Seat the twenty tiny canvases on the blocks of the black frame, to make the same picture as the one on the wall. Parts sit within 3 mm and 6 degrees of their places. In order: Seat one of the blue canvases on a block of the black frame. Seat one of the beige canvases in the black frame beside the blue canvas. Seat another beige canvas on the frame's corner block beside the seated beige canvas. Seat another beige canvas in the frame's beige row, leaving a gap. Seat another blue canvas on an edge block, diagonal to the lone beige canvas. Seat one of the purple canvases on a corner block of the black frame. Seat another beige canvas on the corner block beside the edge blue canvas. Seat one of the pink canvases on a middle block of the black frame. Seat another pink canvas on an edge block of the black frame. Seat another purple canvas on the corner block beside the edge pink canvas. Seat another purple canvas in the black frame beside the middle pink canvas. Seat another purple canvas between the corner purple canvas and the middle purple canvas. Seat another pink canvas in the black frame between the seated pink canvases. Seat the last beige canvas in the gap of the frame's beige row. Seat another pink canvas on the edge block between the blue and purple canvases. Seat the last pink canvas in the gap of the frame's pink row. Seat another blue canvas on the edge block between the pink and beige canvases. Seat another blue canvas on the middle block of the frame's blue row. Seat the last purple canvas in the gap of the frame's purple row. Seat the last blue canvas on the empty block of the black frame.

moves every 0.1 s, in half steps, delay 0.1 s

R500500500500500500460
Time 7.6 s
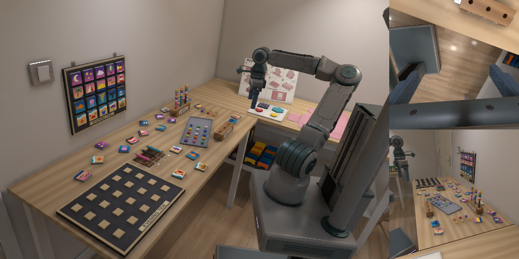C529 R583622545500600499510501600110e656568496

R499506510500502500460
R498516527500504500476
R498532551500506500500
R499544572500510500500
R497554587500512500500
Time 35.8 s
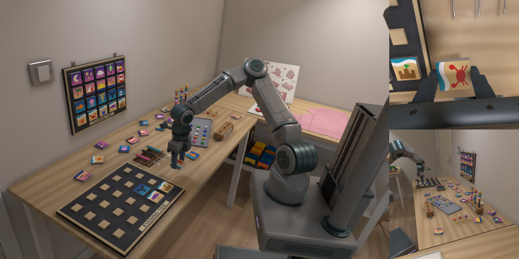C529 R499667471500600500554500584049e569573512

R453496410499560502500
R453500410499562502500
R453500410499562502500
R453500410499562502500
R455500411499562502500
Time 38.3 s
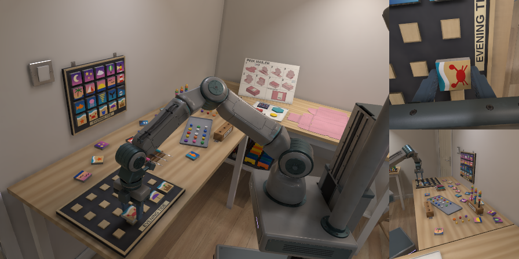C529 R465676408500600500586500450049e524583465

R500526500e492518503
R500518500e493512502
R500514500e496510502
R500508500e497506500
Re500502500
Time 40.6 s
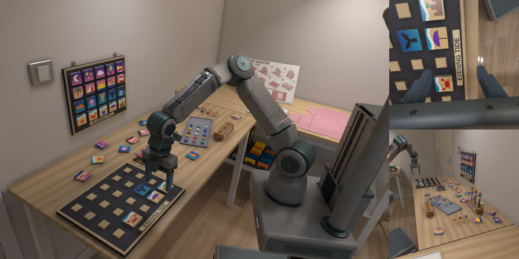C529 R487652424500600500586500450070e545564480

R574460555501500498500e604422489
R559468542e588440480
R538480527
R520488517
R509494508
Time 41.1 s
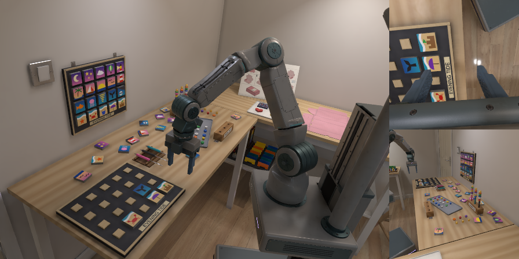C529 R503644436500600500586500450070e568548480

R503498503
hold
hold
hold
R499498502
R499494504499502502500
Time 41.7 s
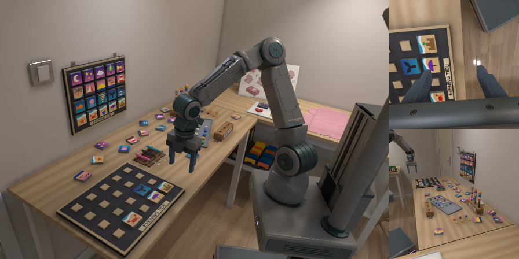C529 R503643436500600500586500450070e570548481

R498492506500502503500
R498488509499500504500
R497484510499500504500
R497480516499502504500
R496478517499502507500
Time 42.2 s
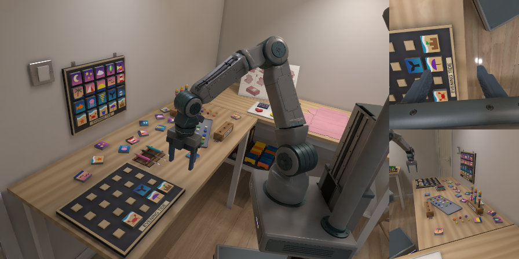C529 R503641438498600499586502449070e573547481

R496476520501502508500
R497472521501502508500
R496468523501502508500
R495466525501502508500
R496466526501502508500e539484488
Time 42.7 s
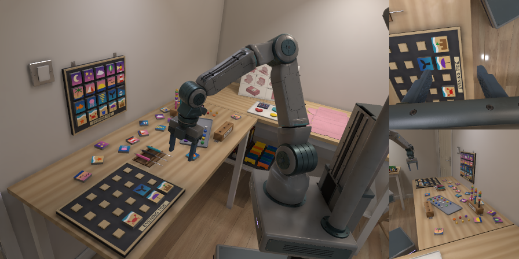C529 R502634443491600499585508447070e581544480

R498466527502504510500e541482483
R499464528504504511500e542482481
R500464531504502511500e542484478
R501466533505502510500e540484474
R501466530508502509500e537484469
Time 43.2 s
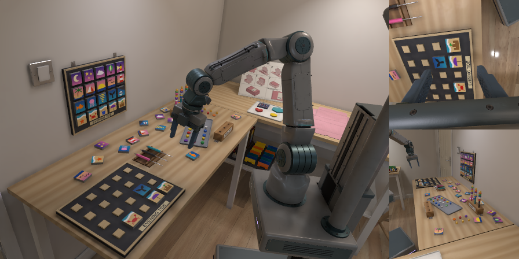C529 R501625451481598502582517445070e591539476

R501468530508502509500e535484465
R502470531509502508500e532486462
R501474533509502508500e528486458
R500476531510502506500e522488456
R501480530510502503500e516488453
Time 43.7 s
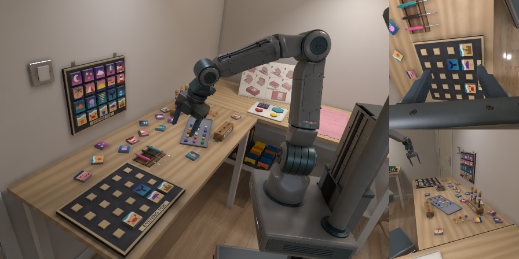C529 R501617459474596509579527446070e600536467

R502486531512500502500e512490452
R501492533510500501500e506490450
R500496531510502501500e497492451
R497502531511502499500e491494453
R498508533511502496500e484496457
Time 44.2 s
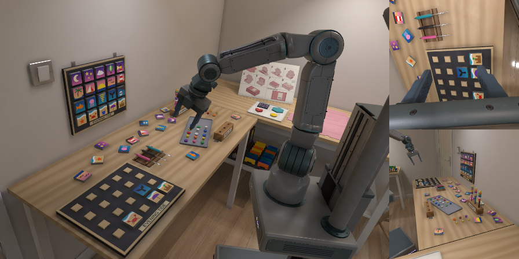C529 R502613467472594518578533448070e602533455

R497514534510500495500e478498461
R499518536508500494500e473500464
R500524537506502492500
R499530538505502491500
R500536540503502490500e459504481
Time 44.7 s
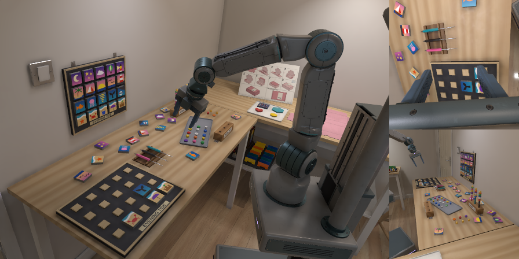C529 R501617476477594526579534450070e596533445

R502540541503502490500e457506489
R505544546501502490500e454508498
R505546544499500489500e453508502
R508548543498502490500e454510508
R509550542496502489500e454510514
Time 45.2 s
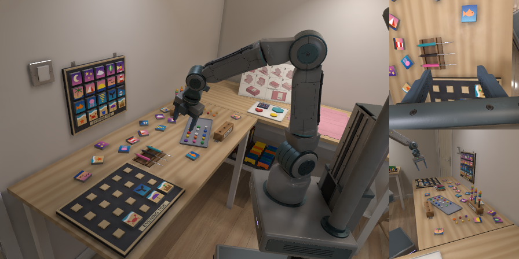C529 R502628487486595528582527449070e584534442

R512552542495502490500e456512521
R513552540492502491500e460514526
R517552538491502492500e464514530
R516552537492502494500e466514534
R517550536492504494500e469514537
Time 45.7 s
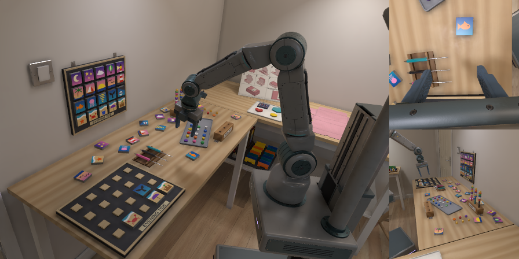C529 R505641497495597522583517446070e573538448

R518548531490504494500e475514539
R519546530490502497500e479514540
R518544528490502497500e482514540
R518540526490504497500e485514540
R517538523490504499500e490514539
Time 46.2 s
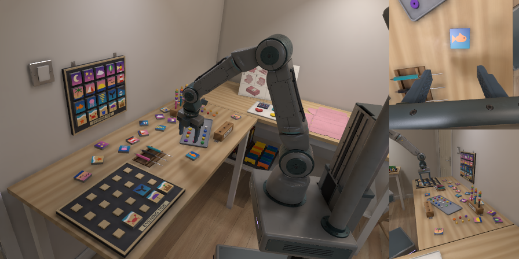C529 R510654505500599514582508443070e567541458

R517534520490502499500e493512536
R517532517492502501500e494512535
R513528516492504501500e496510533
R512524513492504501500e498510530
R511520512e501508527
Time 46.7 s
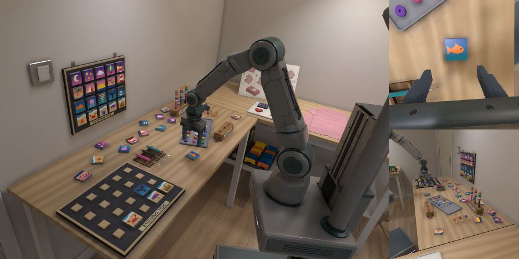C529 R514663510501600506580503440070e565545467

R511518509494502500500
R508514506
R506512505496500502500
R505510504497500500500
hold
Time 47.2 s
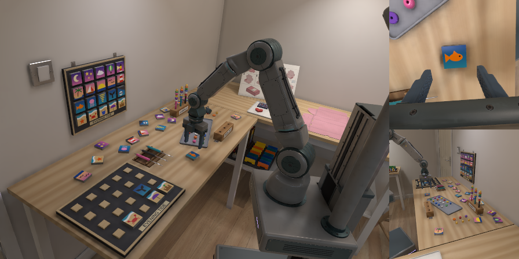C529 R516667513500600501579501439070e565546473

R502502501
hold
hold
hold
R500512503
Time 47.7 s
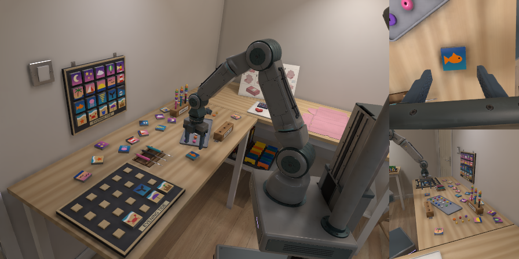C529 R517668513500600500579500439070e564547474

R503526505500502500500
R503542505
R502550501
R500554500
R500552500
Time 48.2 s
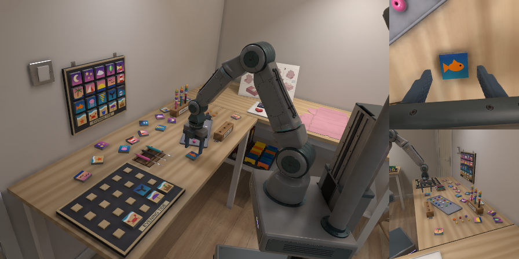C529 R517677514500600500579500438070e561550477

R500538500
R501522498
R501510498
hold
hold
